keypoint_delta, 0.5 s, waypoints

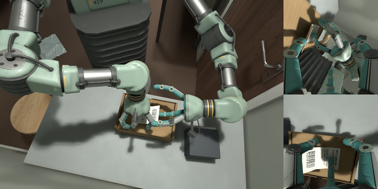R 11 635 149, 6 94 -35, -81 25 53, 70, tips 0 -44 147, 39 22 146, -34 21 146. L 80 556 179, -96 28 8, -21 -49 -85, 135, tips 0 74 147, 66 -39 147, -65 -37 147. Base. Camera 1534, 4 92 38, 100 -4 0

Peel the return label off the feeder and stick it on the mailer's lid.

R499511500514494487485504506t500500500i500500500m474510502 L518507496502502503500497496t500500500i499502500m500499500 B500500500
